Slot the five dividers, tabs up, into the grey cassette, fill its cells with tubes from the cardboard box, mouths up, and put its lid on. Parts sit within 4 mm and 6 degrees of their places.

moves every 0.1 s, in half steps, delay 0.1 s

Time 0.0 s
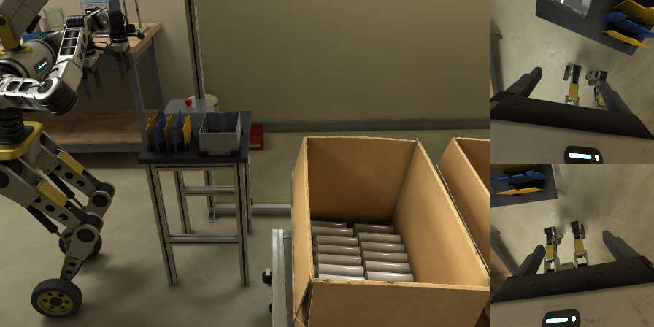C531 R369622567500600500506500400110e368599503 L372632650500600500507500400110e337589712

hold
B500500498
B500500492
B500500484
B500500477
B500500469
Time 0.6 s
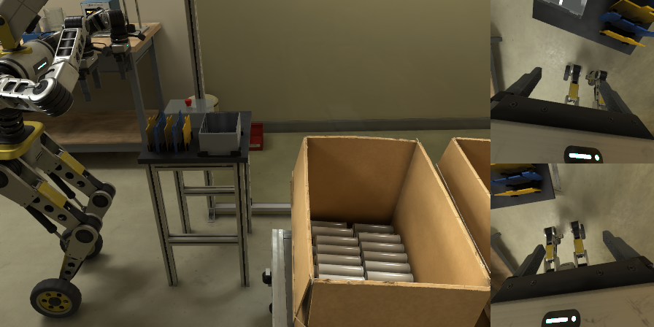C531 R368622565500600500503500400110e366599501 L374632647500600500503500400110e340589710

B500500462
R500500498 L500500498 B500500455
B500500449
B500500443
R498500500 B500500438
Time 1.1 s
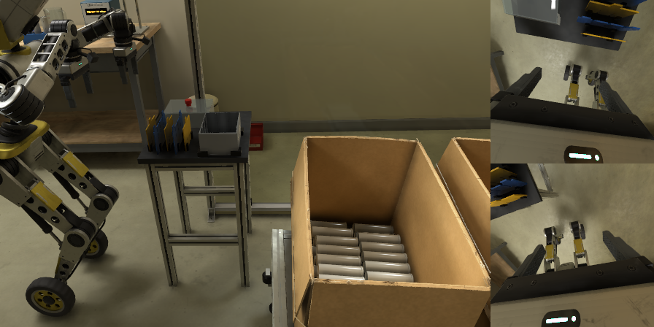C531 R362622551500600500486500401110e350599490 L382632632500600500486500401110e357589701

B500500433
L500500498 B500500429
B500500425
B500500423
B500500421
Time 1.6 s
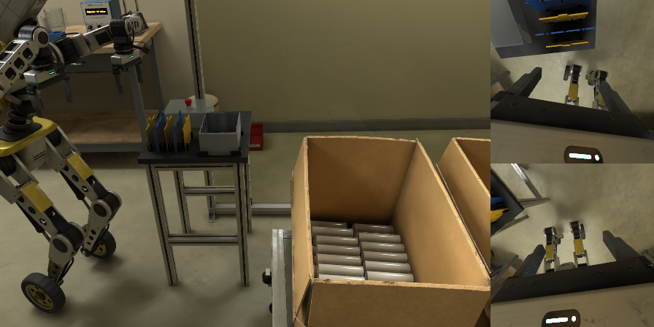C531 R345622531500600500457500410110e313599475 L388632601500600500457500410110e388589673

B500500419
B500500419
B500500419
B500500420
B500500422
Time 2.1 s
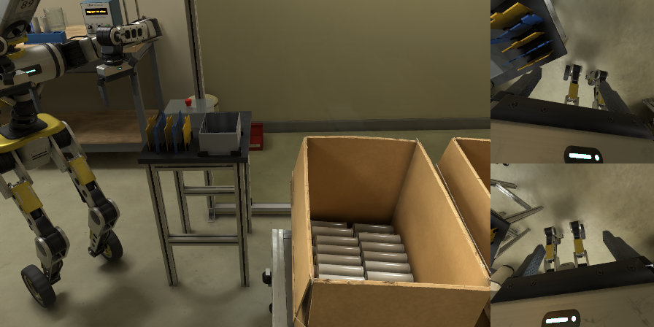C531 R325622518500600500433500425110e283599472 L386632573500600500434500425110e404589645

B500500425
B500500428
B500500431
B500500436
B500500441
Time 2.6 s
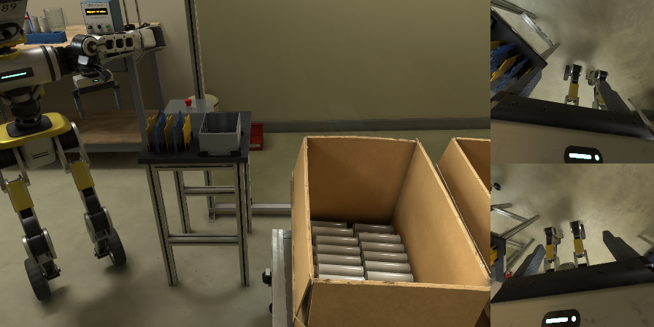C531 R302622510500600500415500447110e248599479 L376632546500600500415500447110e414589610

B500500447
B500500453
L502500502 B500500460
B500500467
B500500474
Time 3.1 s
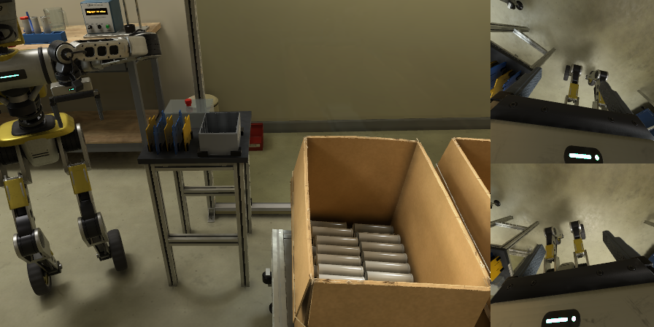C531 R286622509500600500407500463110e226599489 L366632531500600500407500463110e414589585

B500500481
R502500498 B500500489
B501500497
L502500500 B505500503
B513500508
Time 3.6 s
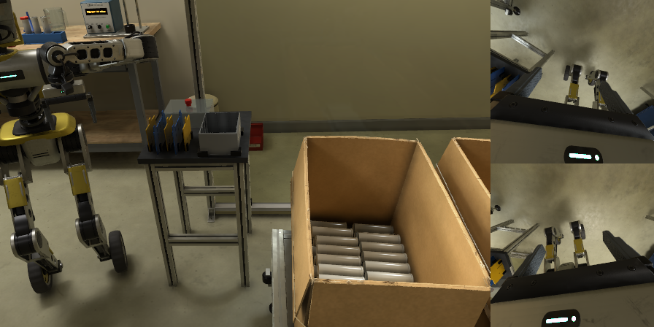C531 R283621509500600500405500468110e221599492 L364632527500600500405500467110e414589577

B522500512
B531500516
B538501521
B544501525
R502500500 B550501528
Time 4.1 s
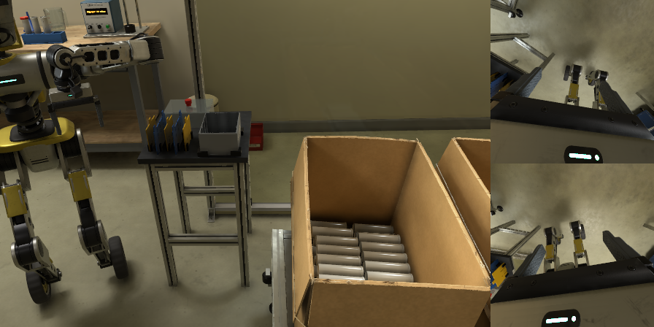C531 R293622494500600500407500462110e230599477 L373632517500600500408500462110e419589571

L500500500 B556502531
B560502534
B563502536
B566502537
B568503538
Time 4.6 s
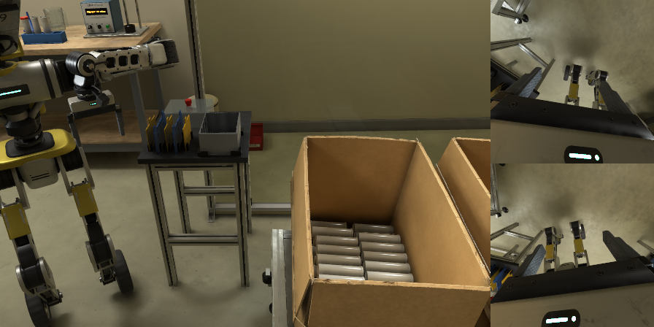C531 R319621465500600500413500451110e257599441 L394632499500600500413500450110e433589559

B569503539
B569503539
B567502538
B564502537
B561502535
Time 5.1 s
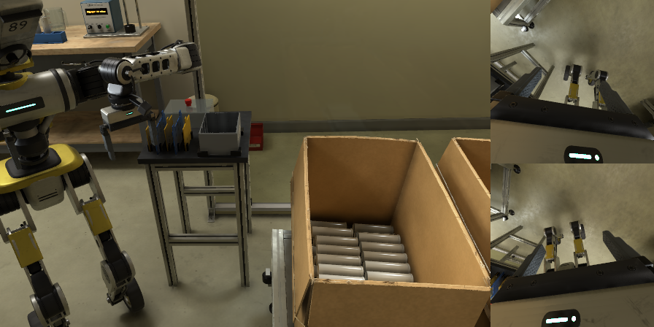C531 R353622436500600500421500438110e295599403 L422632480500600500422500438110e451589546

B557502532
B552501529
B546501526
B539501522
B532501518
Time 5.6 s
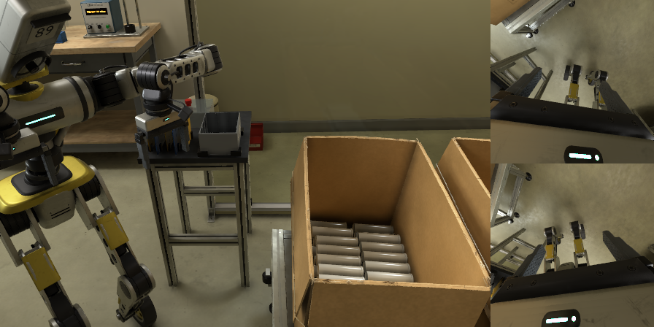C531 R381622418500600500429500430110e330599377 L446632469500600500429500429110e468589537

B525500514
B516500509
R498500500 B508500504
hold
hold
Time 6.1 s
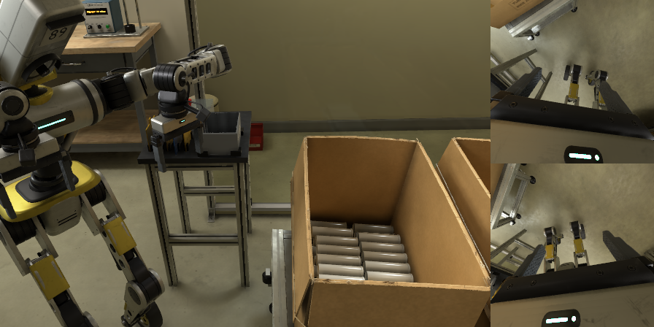C531 R391622412500600500432500427110e344599368 L454632466500600500432500427110e474589535

hold
hold
hold
B501500502
B502500506
B504500511
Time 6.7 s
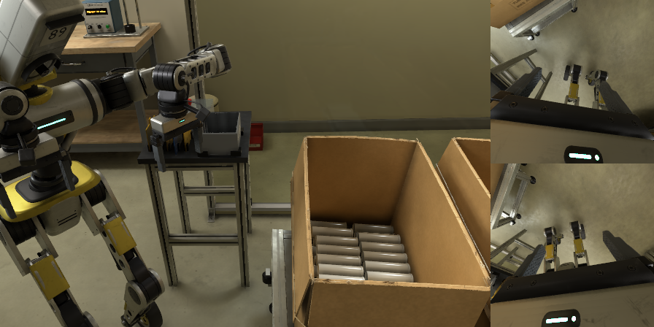C531 R392622412500600500432500427110e344599368 L454632467500600500432500426110e474589535

B506500517
B509500524
B511500530
R502500500 B513501535
L500500502 B514501540
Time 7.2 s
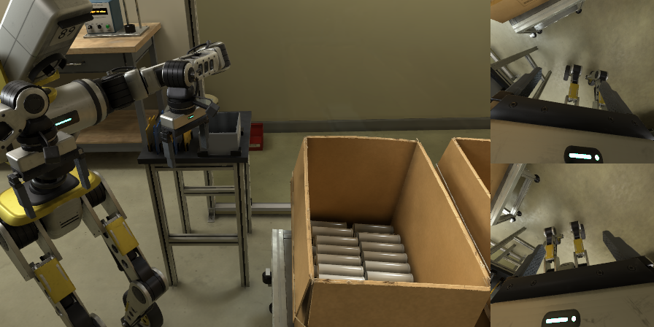C531 R402622413500600500439500421110e356599365 L459632472500600500439500421110e473589541

B516501545
B518500549
B519501554
B521501559
B522501563
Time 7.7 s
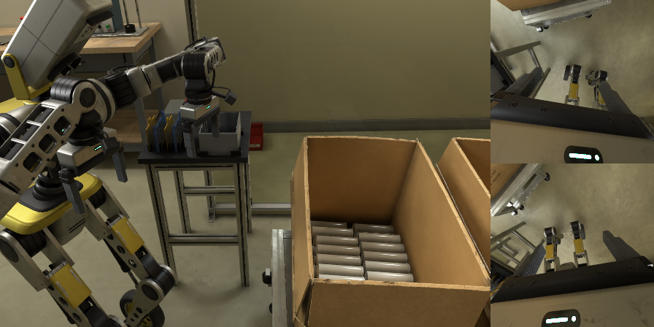C531 R426622418500600500457500410110e394599362 L469632489500600500457500410110e468589560

B524501566
B525502570
R502500502 L502500502 B526502573
B527502575
B528502578
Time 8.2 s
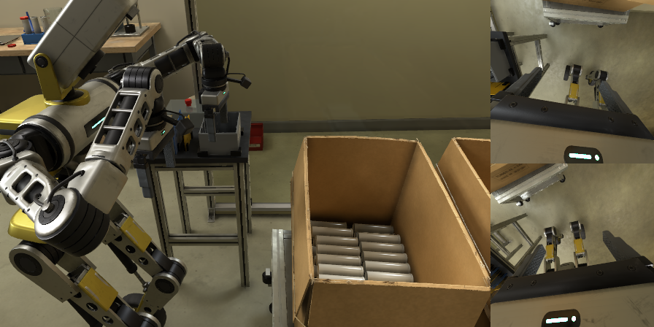C531 R452622430500600500480500402110e430599366 L476632509500600500481500402110e459589576

B529502580
B529502581
B529502582
B529503583
B530503584
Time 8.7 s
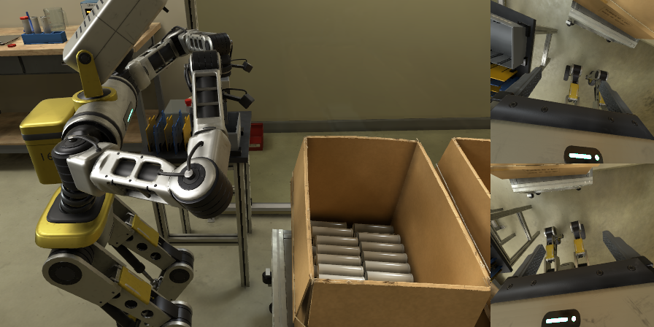C531 R479622454500600500512500401110e477599386 L477632536500600500512500401110e441589595

B530502584
B530502583
B529502581
B528502580
B528502579
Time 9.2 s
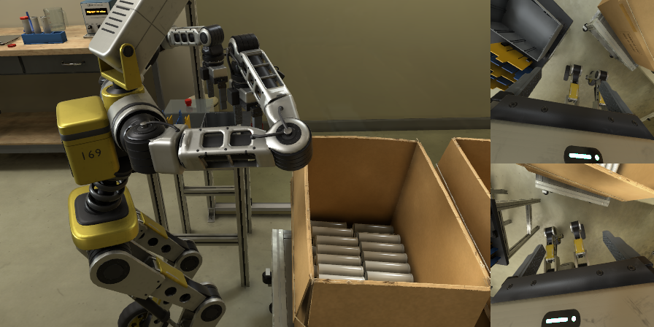C531 R498622486500600500542500409110e518599421 L470632564500600500543500410110e417589607

B528502577
B527502574
B525502570
B524501567
B523501564
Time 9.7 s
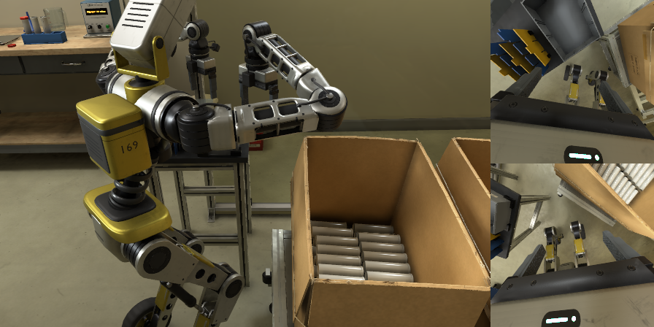C531 R505622518500600500567500425110e543599463 L456632585500600500567500426110e392589611

B521501561
B520501556
B518501551
B517501546
R500500498 B515501542
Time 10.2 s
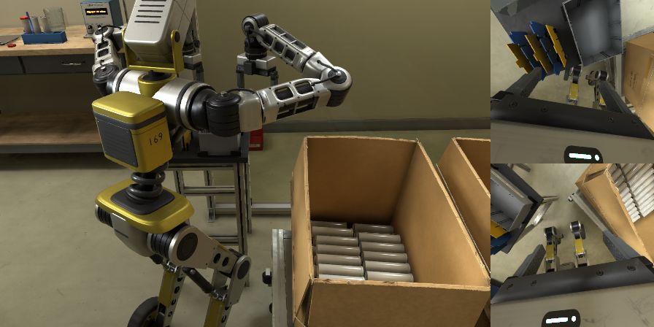C531 R504622543500600500581500442110e553599499 L442632598500600500581500442110e373589610

B513500537
L502500498 B511500531
L502500498 B509500525
B507500519
B505500514
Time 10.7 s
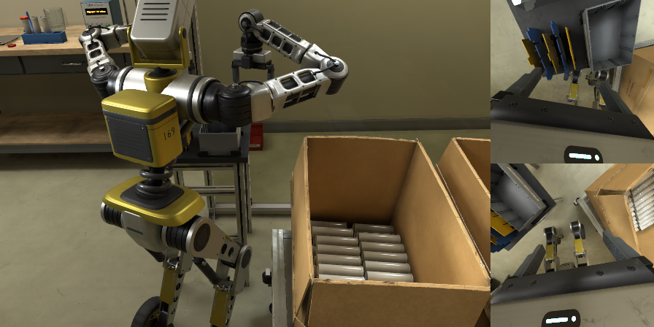C531 R501622558500600500588500453110e556599523 L433632604500600500588500453110e362589606

R502500498 B503500508
hold
hold
hold
hold
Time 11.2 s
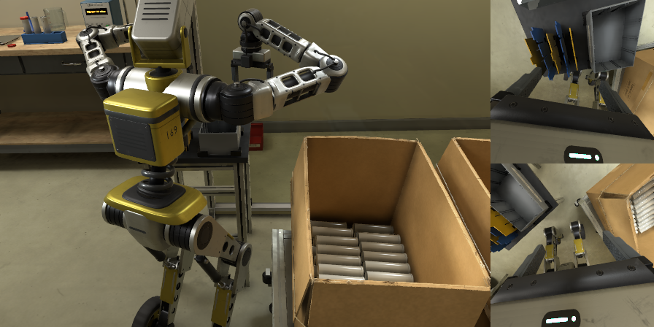C531 R501622559500600500589500454110e556599525 L432632604500600500589500454110e361589606

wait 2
R494502497499502504500
R487504494496506509500e506500491
R482504489493512517500e509498483
R474504485492516523500e512500478
R467504480491520529500e513502472
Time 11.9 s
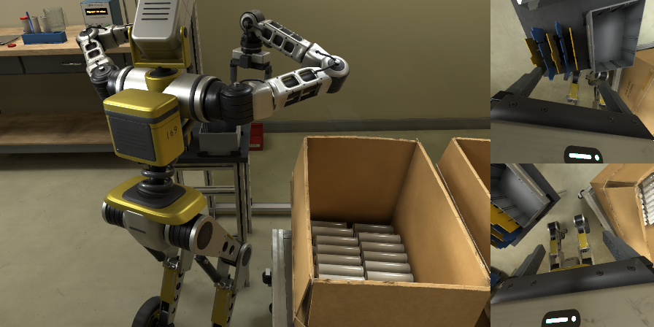C531 R497622557488599496584508447110e558599522 L432632604500600500589500454110e361589606

R459500477486526534500e514502468
R452492475481532539500e517502462
R447484476478538545500e516502458
R445474480473544550500e517504452
R444460486466550555500e515504450
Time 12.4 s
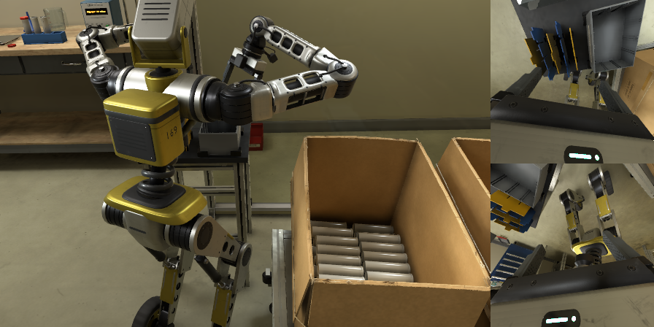C531 R484619550448585489555523420110e562599511 L432632604500600500589500454110e361589606

R448446495461556558500e514506446
R456432506456560563500e513504435
R468422521450564566500e512502431
R487414538443568569500e508506432
R509410552440570573500e504510432
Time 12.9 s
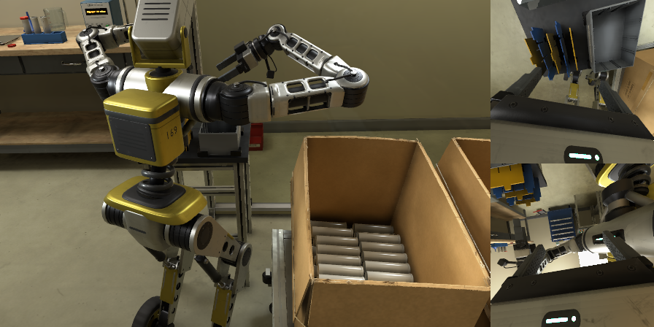C531 R473600554407537506491493401110e565600495 L432632604500600500589500454110e361589606

R537414567438570576500e500506429
R564426576435568580500e496502430
R592442579435568582500
R614460577435568582500
R632482568437566582500
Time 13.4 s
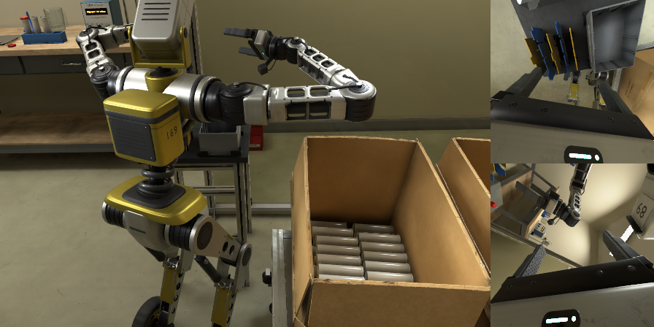C531 R490582572417491555468427440110e565601479 L432632604500600500589500454110e361589606

R643508554441562581500
R646530538447560580500
R642548521450558578500
R633562503455554573500
R620570489460550568500
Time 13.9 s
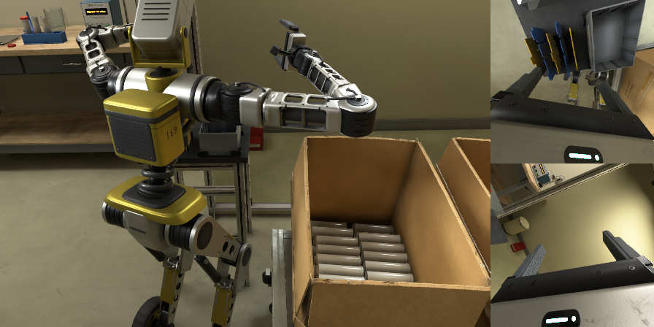C531 R532591583478492597528404498110e560604460 L432632604500600500589500454110e361589606

R603574478463546562500
R584574470468540555500e482506464 Le500498500
R567568467474536546500
R553558467479530537500
R538550470483524529500
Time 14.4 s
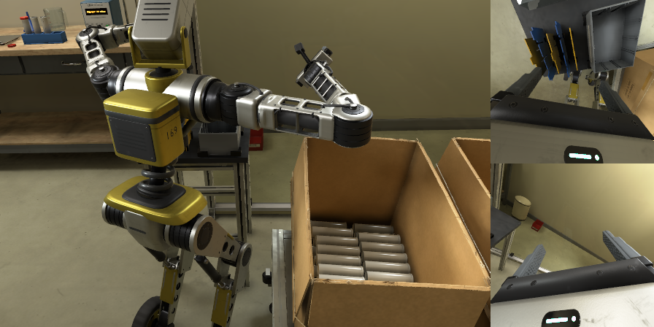C531 R553609576511517598569428505110e556604452 L432632604500600500589500454110e361589606

R524534478488516522500
R514520488492510513500
R507508495
hold
R500500500500500500500
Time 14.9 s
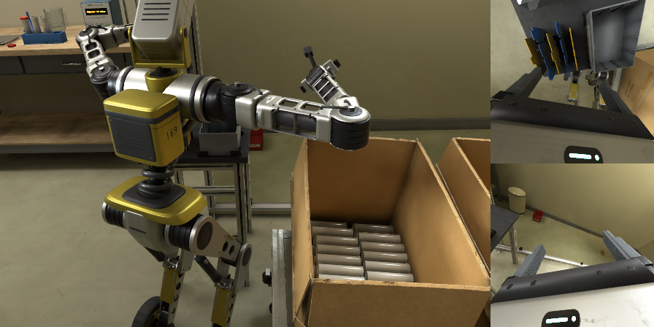C531 R558615572519527595579439502110e554604448 L432632604500600500589500454110e361589606

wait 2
L498502502500496500500
L491508506500484500500e491496494
L481518513500468500500e480488486
L476524518500454500500e473488483
L472524519500452500500e471490481
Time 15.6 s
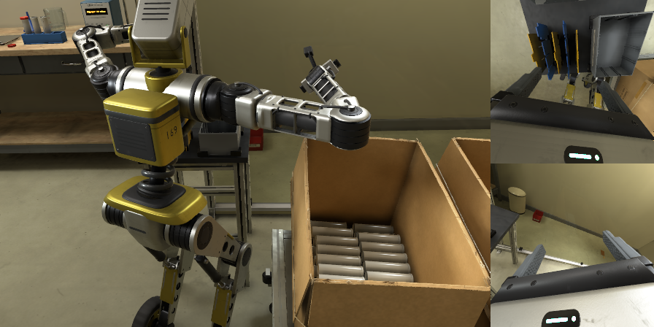C531 R558615572518527595579439502110e554604448 L428636607500600500597500476110e357587603

L477520516500460500500e476496486
Re500506500 L486512510500476500500e485498491
hold
hold
hold
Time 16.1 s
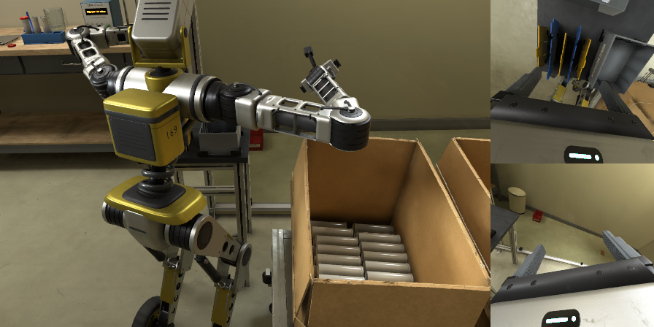C531 R558616572518527595579439502110e554605448 L425638609500600500600500495110e353586601

hold
R500502500 L500502500
R500512500e500514500 L500512500e500512500
R500528500e500530500 L500528500e498528500
R500542500e500538500 L500542500e498540500
R500552500e500540500 L500550500e498544500
R500550500e500544500 L500550500e500546500
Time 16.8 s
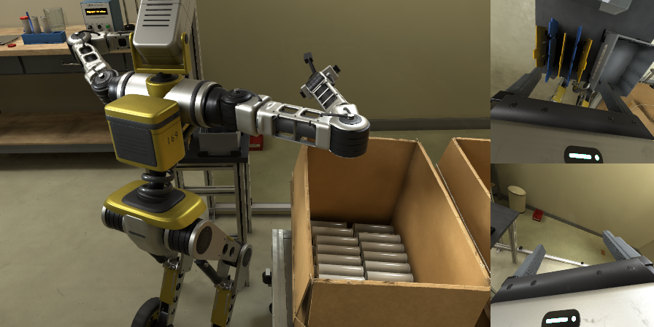C531 R558623572518527594579439502110e554612448 L425646609500600500600500495110e353594601

R500544500e500546500 L500544500e500546500
R500540500e500544500 L500540500e498544500
R500532500e500542500 L500532500e500538498
R500516500e500526500 L500516500e500524500
Le500506500
